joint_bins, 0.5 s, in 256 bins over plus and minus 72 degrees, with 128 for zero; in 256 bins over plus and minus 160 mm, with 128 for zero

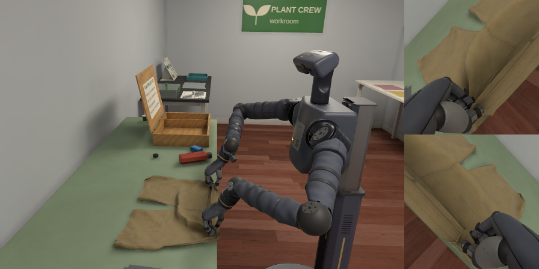R joints 75 42 -103 119 39 -67 80, 458 -111 829, -14 -2 -99, 97 18 -14, 0, tips 26 49 120, 20 62 127, 4 48 122, -12 49 122, -27 51 110. L joints 43 61 -66 119 42 -63 48, 460 233 827, -14 2 -99, -97 22 14, 0, tips 29 -48 121, 21 -60 127, 4 -50 124, -13 -48 121, -28 -50 109. Torso joints 692. Base. Camera 494 1288 1588, 2 -94 -33, -100 -3 2

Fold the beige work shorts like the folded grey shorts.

128 127 129 126 129 129 127 0 128 128 128 128 128 128 128 128 128 128 128 128 128 128 128 129 127 128 126 129 128 127 0 128 128 128 128 128 128 128 128 128 128 128 128 128 128 128 128 128 128 128
